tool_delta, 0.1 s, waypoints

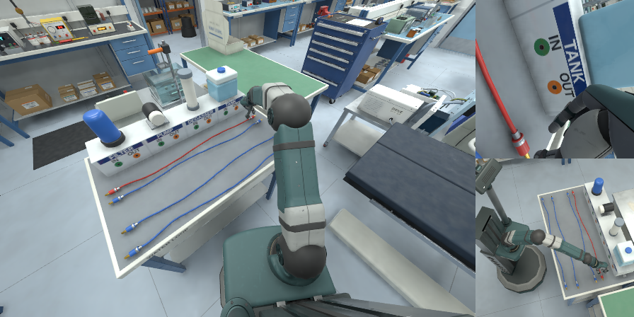R 75 566 795, 38 86 35, -66 -1 75, 17, tips 16 24 125, 16 69 126, 6 44 75. Base. Camera 632, 0 79 61, 100 0 0

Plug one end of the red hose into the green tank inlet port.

R510497529500500500499t500500500i500500500m500500500 B500500500
